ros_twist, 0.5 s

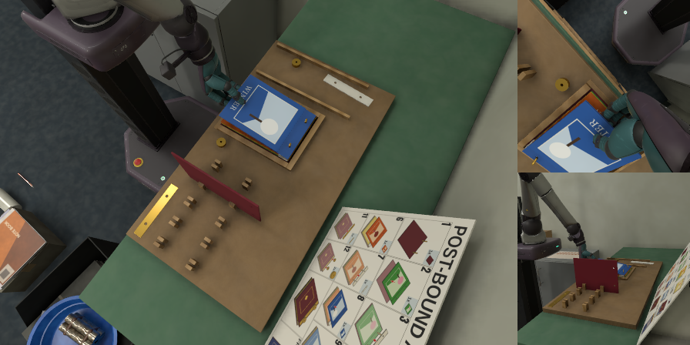R 450 22 69, 85 11 -51, -50 -12 -86, 10, tips 15 33 124, 21 59 125, 4 58 125, -12 57 122, -27 56 109. Base. Camera 741 -293 702, -21 27 -94, 84 53 -4

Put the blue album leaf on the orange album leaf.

twist: {linear: {x: -0.069, y: 0.001, z: 0.034}, angular: {x: -0.02, y: 0.07, z: -0.01}}
gripper: {position: 0.010}
thumb: {thumb_x: 0.000, thumb_y: 0.002, thumb_z: 0.000}
index: {index_x: 0.000, index_y: 0.003, index_z: 0.000}
middle: {middle_x: 0.000, middle_y: 0.000, middle_z: 0.000}
ring: {ring_x: 0.000, ring_y: 0.002, ring_z: 0.000}
little: {little_x: 0.000, little_y: 0.004, little_z: 0.000}
cmd_vel: {linear: {x: 0.000, y: 0.000}, angular: {z: 0.000}}
